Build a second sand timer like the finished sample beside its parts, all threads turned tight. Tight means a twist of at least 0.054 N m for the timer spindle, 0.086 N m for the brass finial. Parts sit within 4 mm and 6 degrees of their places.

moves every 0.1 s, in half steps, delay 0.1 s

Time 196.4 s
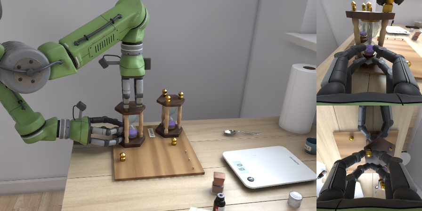C524 R480583448500600500494500600011t518485646i518513647m482507646r482496646e426543398 L469610452595516527527499404013t518515646i518485646m482485647r482515647e359564481

R497502482500614502500e496506490
R493502484500612500500e490496488 Le502496498
R490500486500610500500e486494488 Le500500500
R488500490500594500500e490498490
R492500494500570500500t500510496i500485494m500487494r500513494e494500494
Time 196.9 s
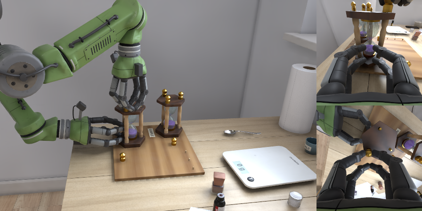C524 R478583443500600500586500551011t518485646i518513647m482507646r482496646e423544395 L469610452595516527527499404013t518515646i518485646m482486647r482516647e359563481

R496500498500542500500t500504499i500494498m500494498r500506498e498500498 Lm500497500
R498500498500520502500t500499500i500501500m500501500r500499500
Rt500499500i500501500m500501500
R500502500500502500500t500498500i500501500m500502500r500499500
Rt500498500i500502500m500502500r500498500
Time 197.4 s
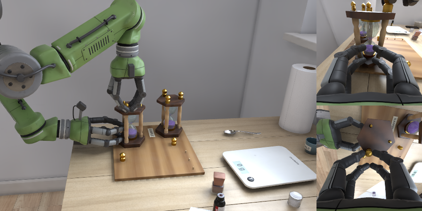C524 R477583443500600500595500532015t518483647i518515648m482508646r482494647e423544395 L469610452595516527527499404013t518515646i518485646m482485646r482515647e360563481

Rt500496500i500505500m500505500r500495500
Rt500495500i500505499m500509500r500488500
Rt500498500m500509500r500489500
Rt500501500r500491500 Lm500498501
R502500500500486500500
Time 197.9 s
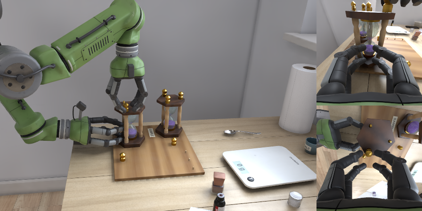C524 R477583443500600500595500532025t518479647i518519647m482517646r482484647e423544395 L469610452595516527527499404013t518515646i518485646m482485646r482515647e359563481

R506500502500464500500r500498500
R510500506500438500500 Lr500500501
R512500510500410500500 Lm500498502r500500501
R512500512500392500500 Lr500501500
R510500514500386500500 Lr500500499
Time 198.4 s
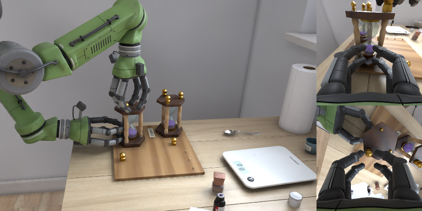C524 R479583444500600500564500577023t518480647i518520647m482519647r482481647e424542395 L469610452595516527527499404013t518515646i518485646m482485647r482515647e360563481

R507500516500388500500
R505500518500388500500e502474508 Lm500497501e500502500
R501500518500386500500
R495500516500386500500
R492500514500388500500
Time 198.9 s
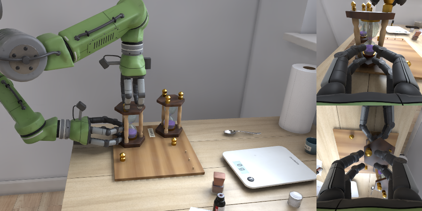C524 R480583449500600500455500589023t518480647i518520647m482519647r482481647e425535398 L469610452595516527527499404013t518515646i518485646m482485647r482515646e360563481

R490502510500386500500 Lr500500501
R486502508500386500500
R484500507500386500500
R484500505502388500500
R484500501500388500500
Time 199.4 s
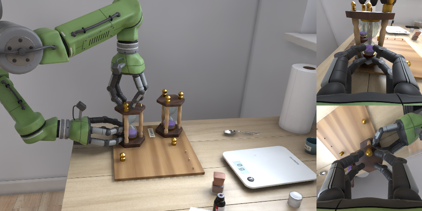C524 R476583452500600500401500515023t518480647i518520647m482519647r482481647e423532398 L469610452595516527527499404013t518515646i518485646m482485647r482515647e359563481

R486500496500386500500e486478490 Le498502500
R486500492500386500500
R488502488500386500500
R490500486500386500500
R493500484500386500500
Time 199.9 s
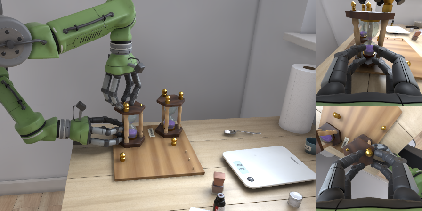C524 R472583450500600500439501421023t518480647i518520647m482519647r482481647e419528395 L469610452595516527527499404013t518515646i518485646m482485647r482515647e359563481

R495502484498388502500
R499502484498388500500e496500490
R503500482500386500500e496510490 Lr500501500e498500500
R505500484500398500500t500506500i500495500m500495500r500505500e498508492
R508500490500422500500e500504496
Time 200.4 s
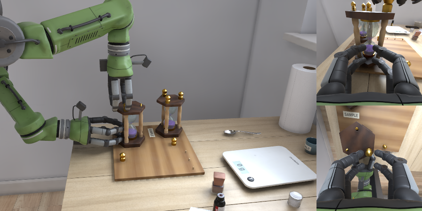C524 R472583445500600500545500411022t518482647i518519647m482519647r482481647e417527392 L469610452595516527527499404013t518515646i518485646m482485647r482515647e359563481

R506502494500452500500t500506500i500495500m500495500r500505500e502506498
R502500498500478500500t500501500i500495500m500495500r500505500
Ri500499500m500495500r500505500
Rm500495500r500505500 Lm500497500
Rm500495500r500505500 L496520506
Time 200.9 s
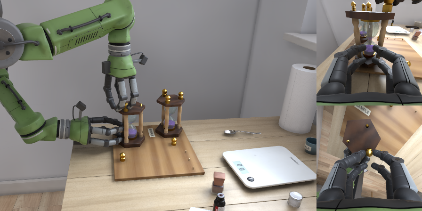C524 R472583444501600500564500423015t518485647i518516647m482511647r482488647e417528391 L469610452595516527527499404013t518515646i518485646m482485647r482515647e359564481

Rm500495500r500505500
Rm500495500r500505500 Lm500498501
Rt500505498i500494498m500496498r500504498
Rt500509496i500488495m500491495r500509495
R502502502500514502500t500513495i500482493m500485492r500515492
R498500504500534502500i500482493
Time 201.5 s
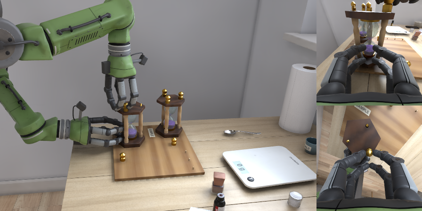C524 R472583444500600500564500423013t518486647i518515647m482506646r482494646e417528391 L469610452595516527527499404013t518515646i518485646m482484646r482515646e359564481

R496500508500562500500t500512495m500486493r500514493
R496500514500590500500
R499500518500608500500
R503500518500612500500 Lm500499502r500502501
R507500518500612500500
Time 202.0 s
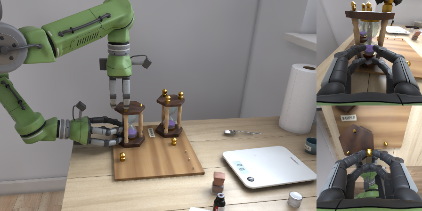C524 R471583447500600500504500400012t518487647i518514647m482505646r482494646e418531393 L469610452595516527527499404013t518515646i518485646m482484646r482515646e359564481

R509500516500614500500
R512500514500614500500
R516500511500614500500 L496518506
R518500509500612500500 Lm500498501
R518500505500612500500
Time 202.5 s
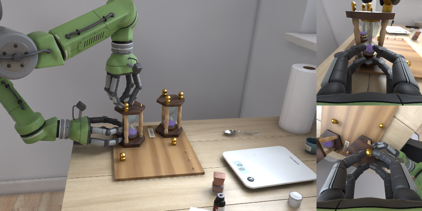C524 R474583451500600500415500447012t518487647i518514647m482505646r482494646e421535397 L469610452595516527527499404013t518515646i518485646m482485647r482515647e359564481

R520500501500614500500 Lr500501500
R520500497500614500500
R518500493500612500500
R516500489500612500500 Lm500497500
R514500486500614500500
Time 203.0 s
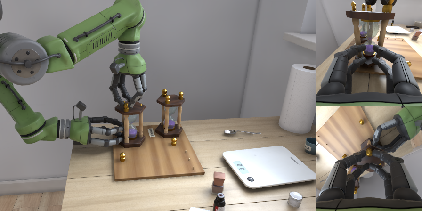C524 R479583451500600500417500556012t518487647i518514647m482505646r482494646e425540399 L469610453595516527527499404013t518515646i518485646m482486647r482516647e359564481

R511500484500614500500
R507500484500612500500
R503500482500612500500
R499500482500614500500 Lr500500501
R495500482500614500500e496506490
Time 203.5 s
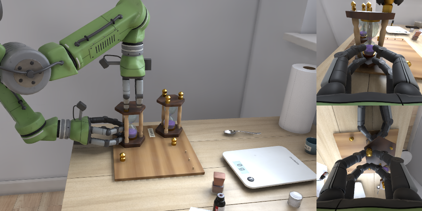C524 R481583447500600500498500600012t518487646i518514647m482505646r482494646e426544398 L469610452595516527527499404013t518515646i518485646m482485646r482515646e359564481

R493500484500612500500e490496488 Le502496498
R490502486500612502500e488494488 Le500500500
R488500488500600502500e492498490 Lr500501500
R490500492498578500500e494502494 Lm500498501
R494500496498552500500t500506498i500491497m500493497r500507497e496502496 L494518506
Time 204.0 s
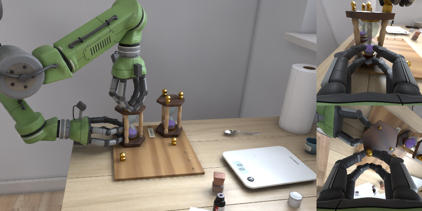C524 R478583443500600500584500555011t518487646i518514647m482505646r482494646e423544395 L469610452595516526527499404013t518515646i518485646m482485646r482515647e359563481

R496500498500526500500t501500500i500499500m500499500r500501500
R500502500500510500500t500499500i500501500m500501500r500499500
R500502500t500499500i500502500m500502500r500498500
Rt500498499i500502499m500502499r500498499 Lm500498501r500501500
Rt500498500i500503500m500502500r500498500
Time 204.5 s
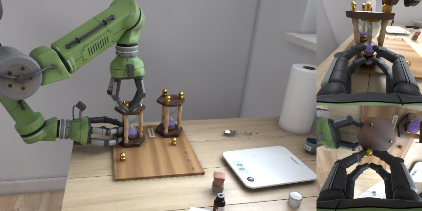C524 R477583443500600500595500532015t518485647i518516647m482507646r482493646e423545395 L469610452595516527527499404013t518515646i518485646m482485647r482515647e359563481

Rt501494499i500505499m500510500r500490500
Rt501496500i500504500m500510501r500490501
Rt501498500i500501500m500509501r500491501
R502500500500498500500
R502500502500490500500t500501500
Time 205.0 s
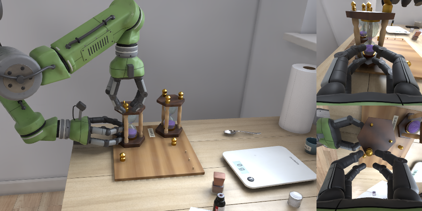C524 R477583443500600500595500532025t519480646i518521646m482517646r482483646e423545395 L469610452595516527527499404013t518515646i518485646m482485647r482515646e359563481

R504500502500478500500r500499500
R508500502500460500500
R510502504500444500500
R510500508500436502500
R510500508500438500500t500503500i500497500m500497500r500503500
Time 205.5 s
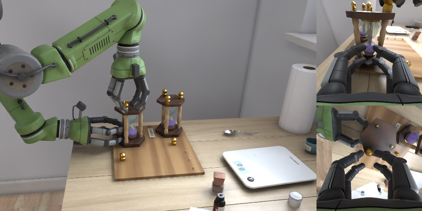C524 R478583443500600500582500557023t519480646i518520647m482519647r482481647e423544395 L469610452595516527527499404013t518515646i518485646m482485647r482515646e359563481

R506500506502452500500t500505500i500495500m500495500r500505500
R504500504500468500500i500495500m500495500r500505500 Lr500501501
R502500502500484500500t500505500i500495500m500494500r500505500
R502500500t500499500i500495500m500494500r500505500
Rt500499500i500499500m500494500r500505500
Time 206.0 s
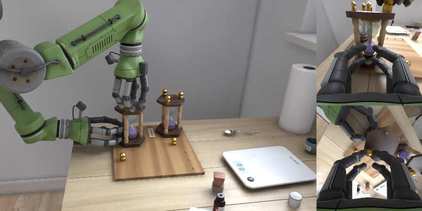C524 R480583445500600500554500584015t519485647i518515647m482514647r482486647e424542396 L469610452595516527527499404013t518515646i518485646m482485647r482515647e359563481

Rm500494500r500506500 Lm500498501
Rm500494500r500506500
Rr500506500
Rt500511496i500484494m500486493r500513493
Rt500521490i500470484m500473482r500526483
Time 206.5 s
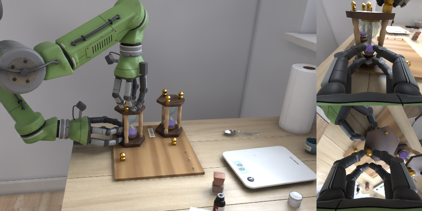C524 R480583445500600500554500584013t519485647i518514647m482506647r482494647e424542396 L469610452595516527527499404013t518515646i518485646m482485647r482515647e359563481

Rt500528485i500461475m500464472r500535473
R500500500500502500500t500526485m500465474r500534475
R500500498500510500500t500526486r500534476
R500500496500520500500
R498500496500536500500
R496500494500550500500
